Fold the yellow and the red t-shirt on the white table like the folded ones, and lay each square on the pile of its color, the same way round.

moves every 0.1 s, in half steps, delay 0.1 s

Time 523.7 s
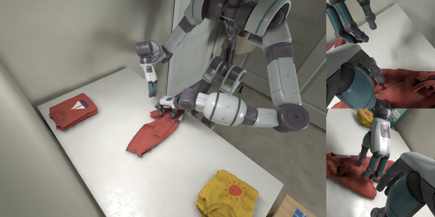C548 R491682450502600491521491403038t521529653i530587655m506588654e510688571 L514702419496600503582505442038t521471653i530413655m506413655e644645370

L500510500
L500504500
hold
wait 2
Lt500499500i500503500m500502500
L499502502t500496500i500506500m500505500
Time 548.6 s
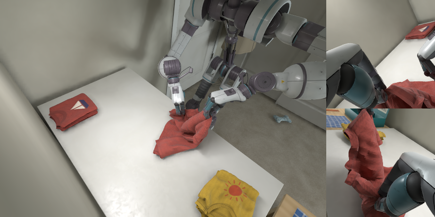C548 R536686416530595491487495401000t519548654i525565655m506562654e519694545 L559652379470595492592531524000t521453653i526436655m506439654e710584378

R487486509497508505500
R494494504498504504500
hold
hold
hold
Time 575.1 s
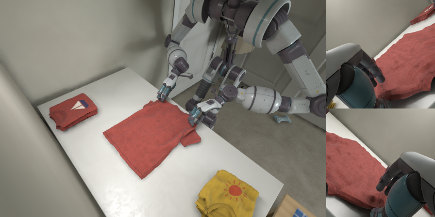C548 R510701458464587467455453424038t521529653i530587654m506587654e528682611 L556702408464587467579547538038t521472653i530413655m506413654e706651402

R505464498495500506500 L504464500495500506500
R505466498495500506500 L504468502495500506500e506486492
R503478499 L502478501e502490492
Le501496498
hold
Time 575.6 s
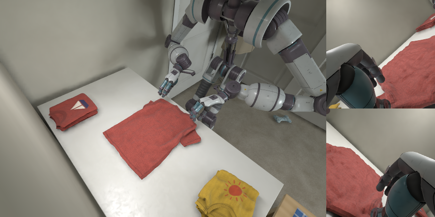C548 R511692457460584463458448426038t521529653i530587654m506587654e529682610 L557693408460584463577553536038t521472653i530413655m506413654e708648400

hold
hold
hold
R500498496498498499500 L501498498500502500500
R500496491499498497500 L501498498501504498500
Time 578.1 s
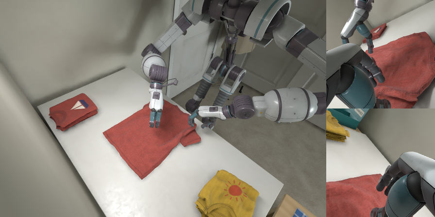C548 R499684390496597475491474404038t521529653i530587654m506587654e486671540 L556687389479598502596521480038t521471653i530413655m506412654e700605373

R484508419509484500500 L494508477497528492500
R483510420507484499500 L493508479497528492500
R483510420507484499500 L491508478497526492500
R483510420507484499500 L490510479496524494500
R484512423507484499500 L492512480496526494500
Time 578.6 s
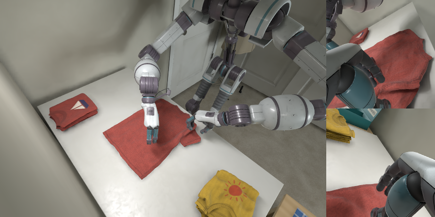C548 R495686368500599483506483402038t521529653i530587654m506587654e483661517 L554689383486599504589514456038t521471653i530413655m506412654e693611370

R485514426509484500500 L495514484497526492500
R484512428509484500500 L494514486497526492500
R485514430507484499500 L494516486496526494500
R485524430508484502500 L495518488495524493500
R486532429509484504500 L495520493495524491500
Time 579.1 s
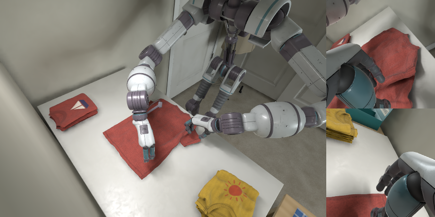C548 R491690349503600492522491403038t521529653i530587654m506587654e487650493 L553693379493600504576508436038t521471653i530413655m506412654e683618368

R489540432509486504500e544440401 L497530496495524491500
R491550442509486504500e546432407 L498540499496522494500
R492548462507490504500e541442426 L498546499495516496500
R494542481505492503500e532460449 L498548499495512497500
R496536494503496504500e519478471 L501542503
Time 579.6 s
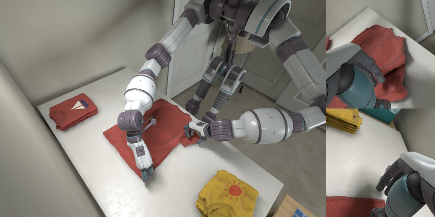C548 R489702335501600501534500406038t521529653i530587654m506587654e499634468 L552703378499600501563501422038t521471653i530413655m506412654e674625367

R498532499e509492487 L501532503
R498520499e504494495 L497518501500500500500
R500514500e502496496 L499514502
hold
hold
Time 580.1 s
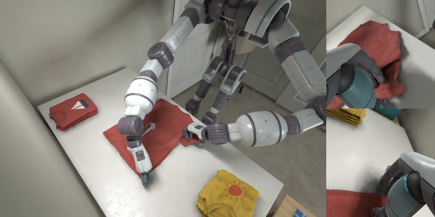C548 R488708334499600501535502406038t521529653i530587654m506587654e502630464 L552709379500600500561500421038t521471653i530414655m506413654e672628367

R500502500 L501506498
Lm500500501
Li500499500
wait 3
R499502497m500500501 Li500499500
Rt501499501
hold
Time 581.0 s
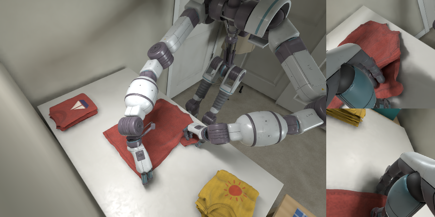C548 R488708335500600501535502406038t521529653i530587654m506587654e502630464 L552709379500600500561500421038t521471653i530413654m506413655e672628367

Li500498501
hold
R499504502t500504500i500498501m500496500 Lt500497500i500502500m500503500
R498504504t500507499i500496500m500494499 L500506500t500495500i500505500m500505500
Ri500495500m500494499e490498506 L499506502t500495500m500505500
R498504504t500506500i500494500m500494500 L499506502t500495500i500505500m500505500
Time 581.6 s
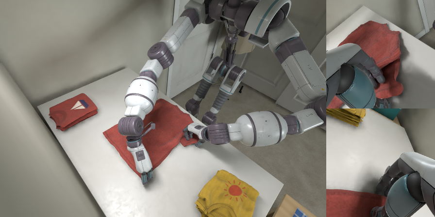C548 R488708335499600502535502406033t521531654i530585655m506584655e502630464 L552709379499600500561501421034t521469653i530415655m506415655e672628367

R496504503i500495500 L500506500t500496500i500505500m500505500
R496504503t500504500i500495500m500495500e491494505 L500506500t500496500i500505500m500505500
R498504504t500505500i500494500m500494500e488490505 L500506500t500496500i500505500m500505500
R498504504t500505500i500495500e488494505 L500506500t500496500i500506500m500505500
R498504504t500505500i500494500m500495500e490496506 L499506502t500496500i500506500m500505500
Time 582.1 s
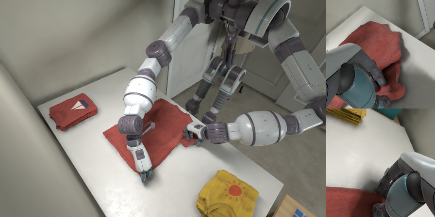C548 R488708336499600502535502406018t521538654i530577655m506576655e499628465 L551709380499600500561501421020t522463653i530421655m506423655e671628367

R496504503t500506500i500494500m500494500e490496506 Lt500496500i500506500m500505500
R496504503t500506500i500494500m500494500e491496505 L500506500t500495500i500506500m500505500
R498504504t500506500i500494500m500494500e491496505 L500506500t500495500i500506500m500505500
Rt500507499i500493499m500494499e491496505 L500506500t499495500i500506500m500505500
R496506503t500507499i500493499m500494499 L500506500t499495500i500507500m500505500
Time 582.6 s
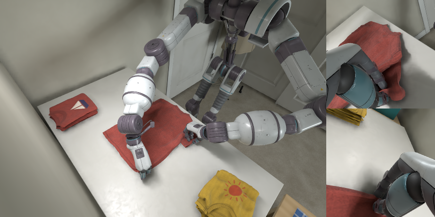C548 R487708337499600502535502406004t521544654i530569655m506568655e496627467 L551709380500600500561501421007t522457653i530429655m506430655e671629367

Ri500494499m500495500 Lt500495500i500507499m500505500
R497504501t501511497i499493498m500497499 L501506498t500495500i500506499m500506500
Rt502522492i499486494m501494496 Lt500493500i500504499
Rt503531488i498480492m501491495 Lt501492498i500507498m500502499
Lt502482494i499514495m501506497
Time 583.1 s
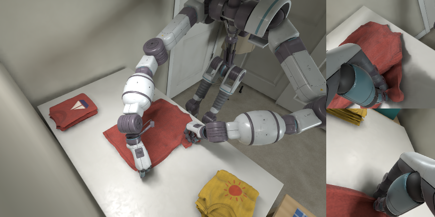C548 R487708338499600502535502406000t521547654i530565655m506563655e495626467 L551709381500600500561500421000t521453655i530435656m506438655e671629367

Lt503472489i498520492m501509495
Ri504479491 Lt504469487i498521491m501510495
hold
hold
Lt505470488
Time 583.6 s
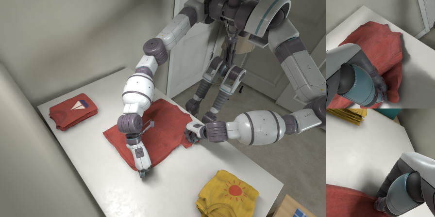C548 R487708338500600502535502406000t520548654i525566655m506562654e495627468 L551709381500600500561500421000t520452654i530439654m506438655e671629367

hold
R500498500 L501496498
R500490500 L504486497
R498480499498500499500 L505472494
R497474501497500496500 L508462493498498499500
R498476504494500495500 L510460494496496498500
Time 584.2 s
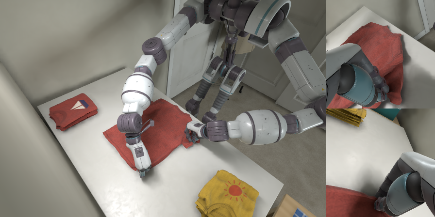C548 R487706338500600501535501406000t520548654i525566655m506562655e493626469 L551706380500600500561500421000t520451654i531441654m506438655e672627367

R496480507493500492500 L512462495497496496500
R495486506495500493500 L510468494
R491488505494500495500 L507476495499498497500
L506486496
R499500502
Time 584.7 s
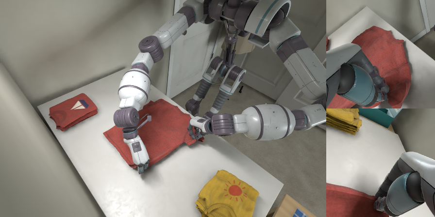C548 R486700339505600496535494407000t520548654i525566655m506562655e488627474 L554696378502600498563497423000t520451654i531441654m506438655e675622366

hold
hold
hold
hold
R500500500 L500498500498498499500
R499498502498500499500 L499492502
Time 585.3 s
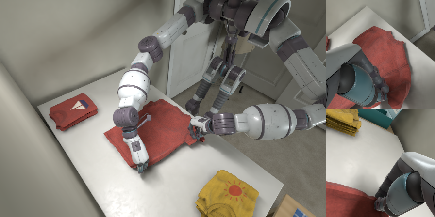C548 R486700339505600495535493407000t520548654i525566655m506562655e488627474 L554695378502600498564497423000t520451654i531441654m506438655e675622366

R496496503497500496500 L496484503498498499500
R496496505497498496500 L495478506498496499500
R496494505495498496500 L491472509498494499500
R495492506494498495500 L488466514498494499500e495486493
R491492509492500494500 L484464519497494496500
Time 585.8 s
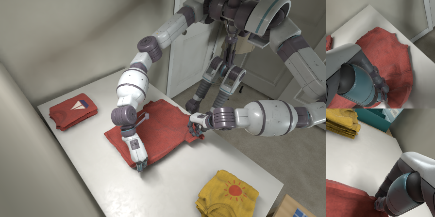C548 R485699340508599492536490407000t520548654i525566655m506562655e487628476 L553690379503600496567495426000t520451654i531441654m506438655e675620366

R488492512490500493500 L479462525497492496500
R486492515490498493500 L474464530495492496500
R486494515491496491500 L471468532493490496500
R483494516489496490500 L464470538493490496500
R481496520489498490500e488516530 L457470546492488494500i497516493
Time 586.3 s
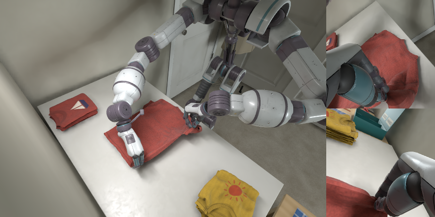C548 R482696343515597484536479409000t520548654i525566655m506562655e483632482 L546680387507599491572489432000t520451654i531441654m506438655e670619363

R479496521487498489500 L454474553492488494500
R478496523487498489500 L448478555491488496500
R482504522489496490500 L451490554489488495500i496512494
R480502519489496490500 L453496550489488495500
R482504518487498489500 L455506551489490495500i498514494e423518498
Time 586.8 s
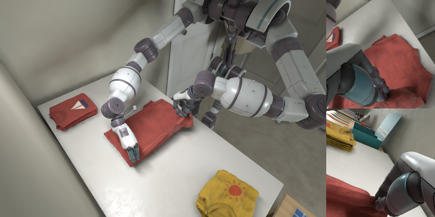C548 R477695347523594474536467413000t520548654i525566655m506562655e480637490 L535675399513598485578480440000t520451654i531443653m506438655e653624361

R482508518487498489500 L456514549489490495500
R483510516487496491500 L456522549489490495500
R484508514487496491500 L457526546489490495500
R486510515489498490500 L462528541489490495500
R486510515491498491500 L466530537489492495500
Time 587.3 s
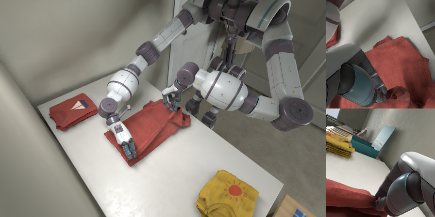C548 R473697352534587463535453419000t520548654i525566655m506562655e482644494 L522680413522595476582469452000t516451654i526441653m506437656e632630363

R488512514490498493500 L470534534490492497500
R489514513490498493500 L473538531490492497500
R490512511492498494500 L476540526493494496500
R491510509493498496500 L480540523493496496500
R492512507495498497500 L485536517494496499500
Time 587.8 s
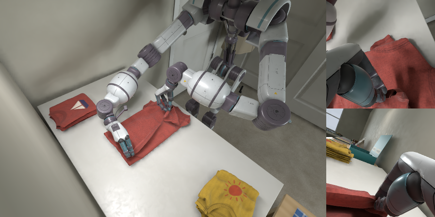C548 R470699355540581457533444424000t520548654i525566655m506562655e485648494 L514690421528591470584462460000t516451654i526441653m506437656e617637367

R495510506495498496500 L490528511496496500500
R496504503 L495518506496498498500
R499504502 L497512505498498499500
Le496496500
hold
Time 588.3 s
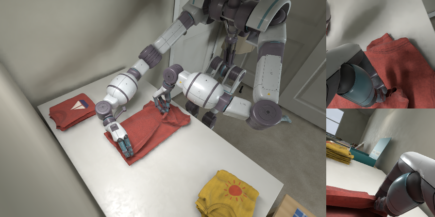C548 R469701356542579455532441426000t520548654i525566655m506562655e486649493 L512696423530590468584459464000t516451654i526442653m506437656e612641370

R500500500
hold
hold
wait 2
R500498500
hold
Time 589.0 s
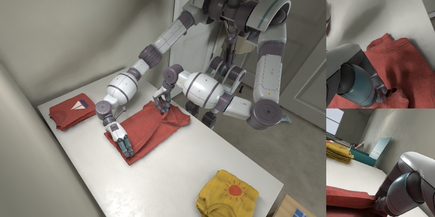C548 R469701356542579455532441426000t520548654i525566655m506562655e486648492 L512695423530590468584460464000t516451654i526442653m506437656e612640370

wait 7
Rm501491495
hold
hold
R500502500498500499500 L497508501498500499500
R500504500 L496514505
R500508500498500499500 L495520506498498499500
R498506499496500498500 L495522506497496501500
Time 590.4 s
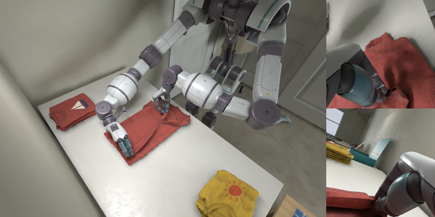C548 R469702356542578454532440427000t520548654i525566655m506562655e487649492 L512698424530590467584459465000t516451654i526442653m506437656e612641371

R500508500496498498500 L495526506
R501506498 L496524505497498501500
R501504498497498501500 L496518503
L498514504
R500504500 L499508502
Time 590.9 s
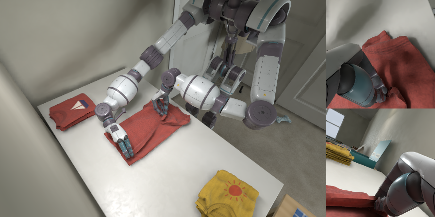C548 R469703356543577453533438429000t520548654i525566655m506562655e488648490 L511703425531589466585458468000t516451654i526442653m506437656e610644373

hold
hold
hold
L500500500500498500500
hold
Rt504528489i503480492m501492496 Lt508473490i502514494m501509495
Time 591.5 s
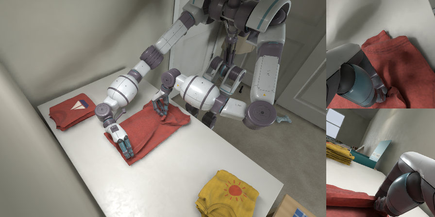C548 R469703356543577453533438429000t520548654i525566655m506562655e489648489 L511704425531589466585458468000t516451654i526442653m506437656e610644373

Rt503515494i503490496m501501498 Lt506486495i502504498m500500497
Rt502497498i504509501m500512500 Lt505505499i502484503m500488500
Rt501489500i503514501m500512500 Lt505515500i501477502m500484499
Rt501487500i503513499m500515501 Lt505517501i501483501m500486499
Ri502509499 Lt501511500i502490499m500491499
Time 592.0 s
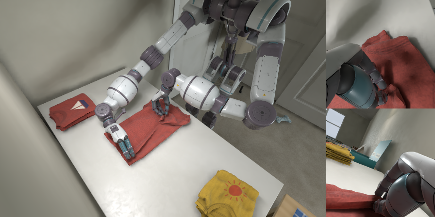C548 R469703356543577453533438429012t521542653i529576656m506573654e489648489 L511704425531589466585458468014t521459653i528424656m506424655e610645373

Rt500496500i501503499m500505500 Li501497499m500496500
Lm500499501
hold
Rt500501500
R499500502 L499500502502500501500
R495500506 L499502502504500502500
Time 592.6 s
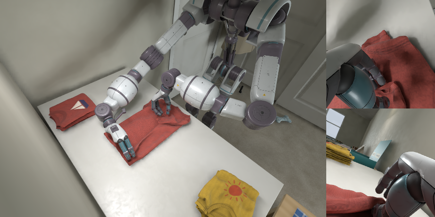C548 R469703356543577453533438429025t521535653i530581655m506580654e489648489 L511704425531589466585459468026t522466653i530419654m506419655e610645373

R487498514 L498502504505500504500
R480496522 L495502506507500508500
R474496530e480498526 L491502509511500510500
R470494534504500502500e473498538 L488502512514500512500
R470488534507502504500e470500543 L486498515514500513500
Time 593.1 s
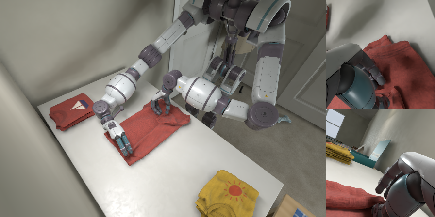C548 R464703361543577453533438429024t521536653i530581655m506580654e486649493 L509705427525593473588466465026t522466653i530419654m506419655e613646373

R475488532509504504500 L483496521514500513500
R481482529511504505500 L480490522514500513500
R485478526513504506500 L482486518513500511500
R486474524513504509500 L488480512511500510500
R489468522513504509500 L490468506510498512500
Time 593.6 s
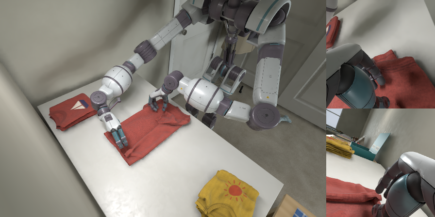C548 R458698370537584460533448422024t521536653i530581655m506580654e478648506 L504702433515598484591480462026t522466653i530419654m506419655e617649374

R495466520513506506500 L494458504511496510500
R497464519511506505500 L496450500509496509500e511484487
R499468515511504505500 L495450497507496508500
R498474508507502504500 L496462498505498504500
R501486503504502502500e488482507 L499478497504500502500
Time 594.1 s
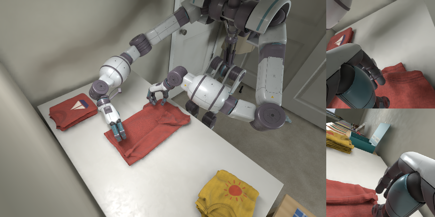C548 R456690375530590468533459415024t521536653i530581655m506580654e470643516 L502691433506600493593491464026t522466653i530419654m506419655e620646372

R502496501502500501500e493490505 L499490497502500501500
hold
hold
hold
hold
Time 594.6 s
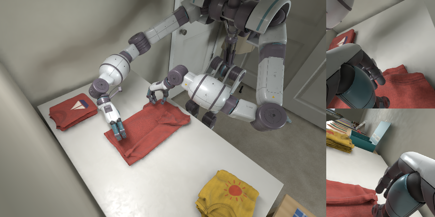C548 R457689375529591469533460414024t521536653i530581655m506580654e468641517 L501689433506600494593492464026t521466653i530419654m506419655e620645372

hold
Re511514496
Re521530493
Re528540489
Re531542486
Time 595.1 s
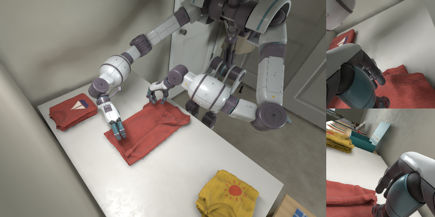C548 R456689375529590469533460414024t521536653i530581655m506580654e470644517 L501689433506600493593492464026t521466653i530419654m506419655e620645372

R501500498e534540485
Re536538482
Re537536480
Re538534477
Re539532475
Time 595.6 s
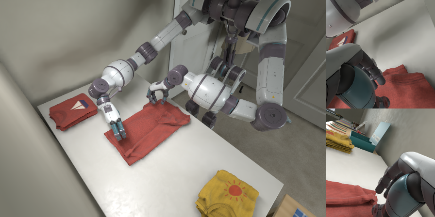C548 R456689375529590469533460414024t521536653i530581655m506580654e479654512 L501689433506600493593492464026t521466653i530419654m506419655e620645372

Re540530473
Re542526469
Re543522468
Re540518468
hold
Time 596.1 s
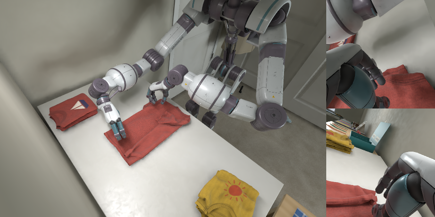C548 R456689375529590468532460414024t521536653i530581655m506580654e490662505 L501689433506600493593492464026t521466653i530419654m506419655e620645371

hold
hold
hold
hold
R497498505t500498500i500502500m500502500 L504498493t500502501i500497500m500498500
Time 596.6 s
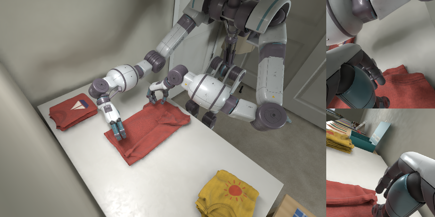C548 R456689375529590469532460414024t521536653i530581655m506580654e493663502 L501689433506600493593492464026t522466653i530419654m506419655e620645372

R494496513501502503500t500494500i500505500m500505500 L507494486501500503500t500506501i500494500m500494500
R488492525502502505500t500493500i500506500m500507500 L513490473503498504500t500505500
R481486538504504506500m500505500e483506539 L521486461503498504500
R474480552505506507500e469504558 L529480445504496506500
R471480564506506510500e470506565 L532478435505496507500
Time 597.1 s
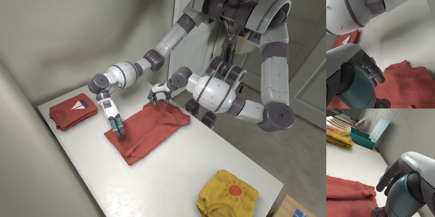C548 R453686381524592470532463413037t521529653i530587655m506587654e491665508 L505686426503600495594495465037t521471653i530413654m506413655e626643369

R474482570506506510500 L531480428507496508500
R478482572505506512500 L525478423506496510500
R484484568505506512500 L517484424506496510500
R493490564508506511500 L508488428505496509500
R506492556507506508500 L498494437504496506500
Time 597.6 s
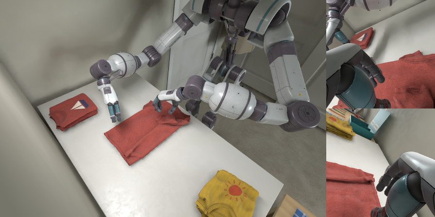C548 R447682400512596474530471409038t521529653i530587655m506587654e486668526 L511681407494600501595505469038t521471653i530413654m506413655e645636365

R515496552507504508500 L487498440504498502500
R521500548508502506500 L479502443501502498500
R526502546507500504500 L475502441499504497500
R532506547506498501500 L472504439499504497500e474490494
R533506550508498502500 L470504438499504497500e470490494
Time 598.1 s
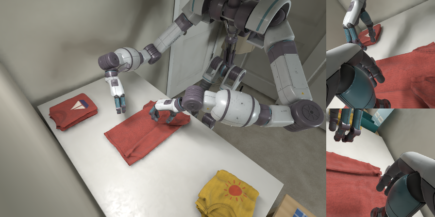C548 R452682414505598480529479406038t521529653i530587655m506587654e486671540 L507680390494600502595507468038t521471653i530413654m506413655e646633364

R536506553508498502500 L466506438497504496500
R538510554509498500500 L463510435
R543512557507498499500 L457512434496504498500
R545512558506498501500 L454510431496504498500
R549516560508498502500 L451514431497504496500
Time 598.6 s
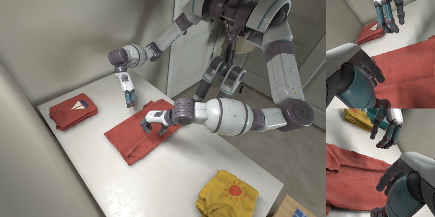C548 R461683428504599486530486406038t521529653i530587655m506587654e489675554 L498682374496600502593504465038t521471653i530413654m506413655e635633364

R550518561508498502500 L448518430
R550520561507498499500 L446520433497502496500e430496506
R548522557507498499500 L449522437497504496500e429494508
R543520548506498501500 L455518447e436496508
R535516537504498500500 L463518457e448498510
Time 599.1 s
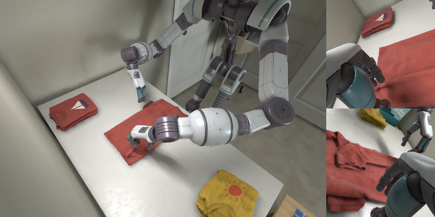C548 R475689445502600493531493405038t521529653i530587655m506587654e494677571 L484687355500600501592501461038t521471653i530413654m506413655e617633365

R525510526 L475512470498500499500
R514506516503500499500 L484508483
R507506508 L493504492497500501500
hold
hold
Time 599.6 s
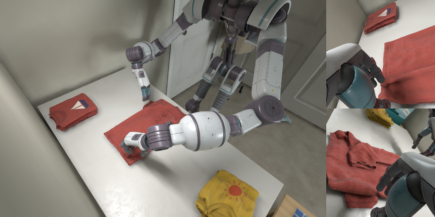C548 R480691451502600495532495405038t521529653i530587655m506587654e497678577 L479690349500600500592500461038t521471653i530413654m506413655e608632368

hold
Re507508495
Re521520484
Re536532473
Re541534467
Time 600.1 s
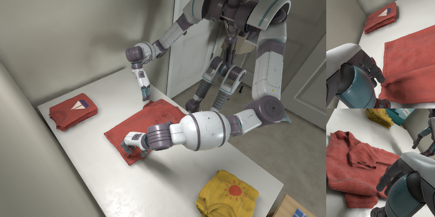C548 R480691451502600495532494405038t521529653i530587655m506587654e499680576 L479690349500600500592500461038t521471653i530413654m506413655e608632367

Re543534463
Re537528465
hold
hold
hold
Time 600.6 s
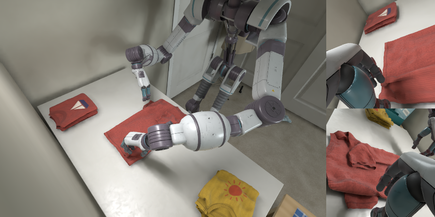C548 R480691451502600495532494405038t521529653i530587655m506587654e508687568 L479690349500600500592500461038t521471653i530413654m506413655e608632367

R505500504502498501500 L496500503
R511502510505494503500 L493500505
R517506515509490504500 L488500512
R522512518511488505500 L482500518
R522520515513488506500 L477500524498502499500
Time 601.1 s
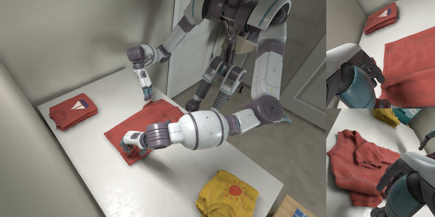C548 R483692453500600500537500407038t521529653i530587655m506587654e507686569 L477690351500600500592500461038t521471653i530413654m506413655e607632368

R521526512513488504500 L472500529
R514528507513488504500e495498493 L466502532
R511532505513488504500 L464504536501502498500
R507538499509490504500 L464502536
R505542498 L464502536
